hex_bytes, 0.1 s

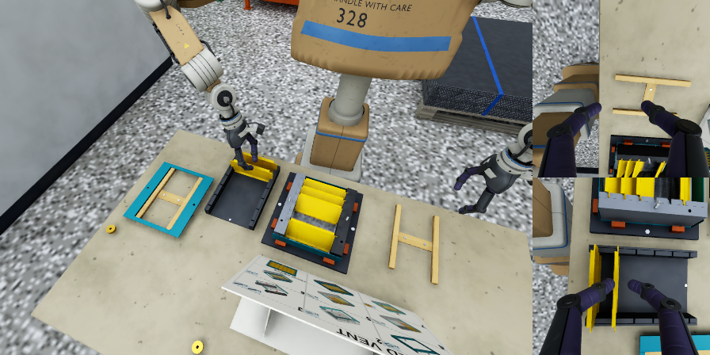R -47 646 502, 30 93 -18, -36 -7 -93, 17, tips 0 -17 145, 0 17 146. L 505 596 344, -8 100 2, -23 0 -97, 55, tips 0 36 146, 0 -36 147. Base. Camera 740, 0 82 57, 100 1 0

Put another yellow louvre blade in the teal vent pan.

7ED7FC7F981481D80EDCA8008008008008008008008008008008008008F6800800800800800800800800800
